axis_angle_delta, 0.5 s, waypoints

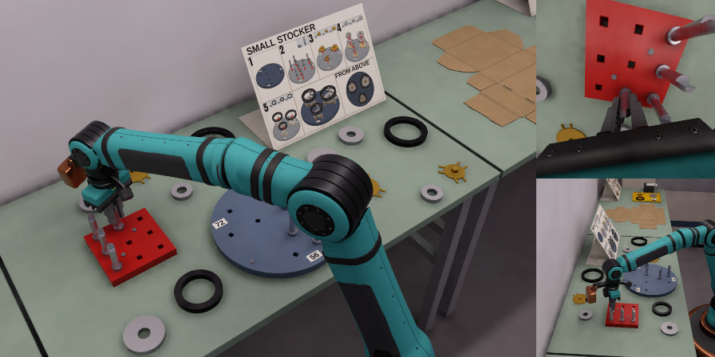R 589 571 866, 0 0 -100, -71 71 0, 15. Camera -428 429 1899, 70 -16 -69, -24 -97 -2

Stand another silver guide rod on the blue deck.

position: 0.0 -0.5 4.8; rotation: 0.03 0.01 -1.00 1.8; gripper: 0.0
